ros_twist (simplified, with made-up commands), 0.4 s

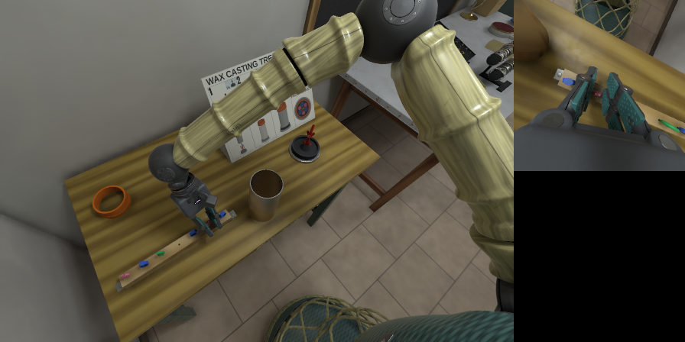R 638 66 62, -43 -2 -90, -2 100 -1, 20. Base. Camera 414 147 707, 35 -40 -85, -69 -72 6

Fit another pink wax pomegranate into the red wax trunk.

twist: {linear: {x: 0.001, y: 0.001, z: 0.105}, angular: {x: 0.00, y: 0.00, z: 0.00}}
gripper: {position: 0.014}
cmd_vel: {linear: {x: 0.000, y: 0.000}, angular: {z: 0.000}}
